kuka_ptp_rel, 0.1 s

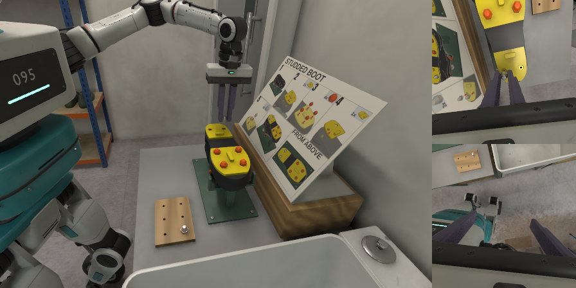R joints -17 129 76 110 -31 114 -114, 235 -229 446, 0 0 -100, 0 -100 0, 128. L joints 122 43 -123 84 114 -84 139, 517 295 204, 0 0 -100, -96 -29 0, 17. Torso joints 325. Base. Camera 549 -387 536, -7 84 -54, 99 12 6

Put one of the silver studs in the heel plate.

L: PTP_REL {A1 -0.44, A2 0.26, A3 -0.13, A4 0.48, A5 -0.43, A6 0.80, A7 0.53}
L: GRIP(0.0)
